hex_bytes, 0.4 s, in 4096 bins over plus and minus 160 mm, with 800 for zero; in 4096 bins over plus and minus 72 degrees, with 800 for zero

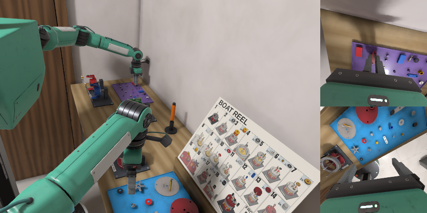R -42 537 507, 0 100 0, 6 0 -100, 110. L -118 702 1509, 0 100 1, 43 1 -90, 11. Base. Camera 1536, 4 50 86, 100 -8 0

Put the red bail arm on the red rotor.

8008008008008008000005A37DB64B800800800FFD800800800
